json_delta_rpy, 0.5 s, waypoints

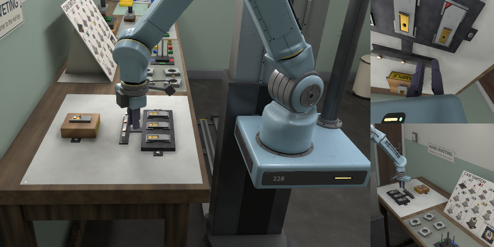R 116 -431 55, 0 0 -100, 88 48 0, 16. Camera 950 -388 510, -87 9 -48, 8 100 5

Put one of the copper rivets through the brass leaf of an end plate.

{"arm": {"position": {"x": -5.0, "y": -28.2, "z": -2.4}, "rotation": {"roll": 0.0, "pitch": 0.0, "yaw": -28.2}}}
